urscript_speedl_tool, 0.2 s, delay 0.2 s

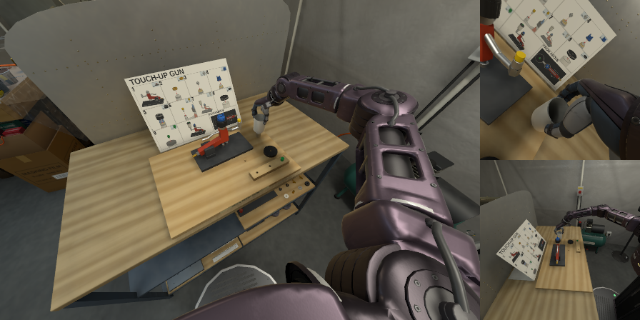R 85 412 568, 0 100 0, -59 0 81, 45, tips 13 10 105, 20 68 105, 5 68 105, -8 34 50, -18 33 45. Base. Camera 1379, 0 77 64, 100 0 0

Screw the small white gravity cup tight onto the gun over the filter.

speedl(in_tool([0.016, 0.000, -0.110, 0.00, 0.01, -0.04]), a=5)
rq_move(157)
set_thumb([0.000, 0.000, 0.000])
set_index([0.000, 0.000, 0.000])
set_middle([0.000, 0.000, 0.000])
set_ring([0.000, 0.005, -0.008])
set_little([0.000, 0.000, 0.000])
set_base([0.000, 0.000, 0.00])
